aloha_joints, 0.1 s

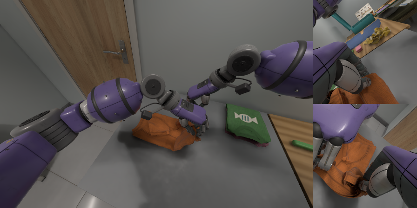R joints 117 75 -90 122 95 -66 -14, 416 -239 945, -11 -20 -97, 50 84 -23, 0, tips 17 46 122, 16 58 126, 5 53 124, -12 50 121. L joints 93 11 -74 101 102 -60 -43, 321 -182 945, -16 -27 -95, 48 82 -31, 0, tips 17 -44 122, 19 -60 126, 5 -56 125, -13 -51 122. Torso joints 403. Base. Head -11 47. Camera 174 -16 1283, 67 -14 -73, -20 -98 0
[1.624, 0.193, -1.296, 1.759, 1.776, -1.053, -0.744, 0.00, 0.017, -0.044, 0.122, 0.019, -0.060, 0.126, 0.005, -0.056, 0.125, -0.013, -0.051, 0.122, 2.041, 1.308, -1.564, 2.123, 1.651, -1.151, -0.241, 0.00, 0.017, 0.046, 0.122, 0.016, 0.058, 0.126, 0.005, 0.053, 0.124, -0.012, 0.050, 0.121, 0.403, 0.000, 0.000, 0.000, -0.199, 0.821]

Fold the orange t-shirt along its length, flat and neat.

[1.622, 0.200, -1.291, 1.762, 1.781, -1.055, -0.750, 0.00, 0.019, -0.068, 0.109, 0.020, -0.038, 0.117, 0.005, -0.047, 0.121, -0.013, -0.051, 0.122, 2.042, 1.301, -1.563, 2.122, 1.649, -1.152, -0.235, 0.00, 0.019, 0.069, 0.109, 0.019, 0.037, 0.117, 0.005, 0.046, 0.121, -0.012, 0.050, 0.121, 0.403, 0.000, 0.000, 0.000, -0.197, 0.821]
